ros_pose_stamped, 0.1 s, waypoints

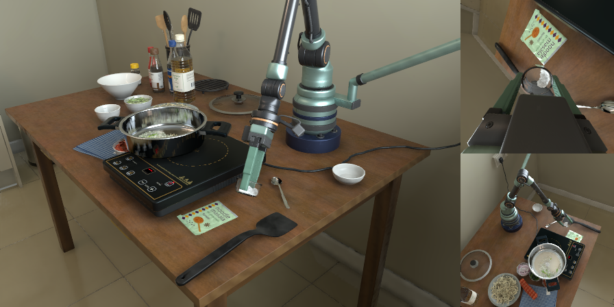R 422 148 76, 52 18 -83, -72 -44 -54, 61. Camera 948 721 556, -57 -69 -45, -76 65 -3
pose: {position: {x: 0.4216, y: 0.1475, z: 0.0762}, orientation: {x: -0.827, y: 0.483, z: -0.187, w: 0.220}}
gripper: {position: 0.0614}

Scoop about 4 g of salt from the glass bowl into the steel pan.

pose: {position: {x: 0.4135, y: 0.1443, z: 0.0548}, orientation: {x: -0.860, y: 0.504, z: -0.054, w: 0.066}}
gripper: {position: 0.0534}
